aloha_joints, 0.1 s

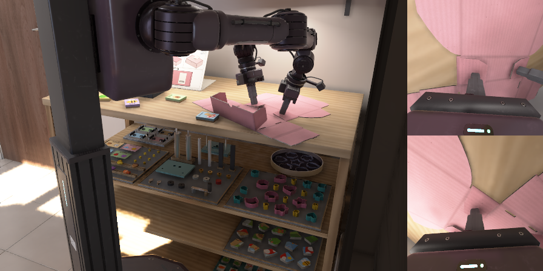R joints 87 15 -104 51 -64 22 0, 624 -68 23, 0 34 -94, -77 -60 -22, 0. L joints 92 18 -115 60 -54 27 -41, 614 76 21, 0 -34 -94, 0 -94 34, 0. Torso joints 729. Base. Camera -398 -963 506, 54 74 -40, 80 -59 0
[1.607, 0.319, -2.010, 1.046, -0.937, 0.477, -0.710, 0.00, 1.512, 0.267, -1.811, 0.889, -1.111, 0.385, 0.000, 0.00, 0.729, 0.000, 0.000, 0.000]

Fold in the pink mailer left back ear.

[1.632, 0.335, -2.006, 1.067, -0.958, 0.481, -0.707, 0.00, 1.528, 0.287, -1.807, 0.909, -1.127, 0.393, -0.010, 0.00, 0.729, 0.000, 0.000, 0.000]
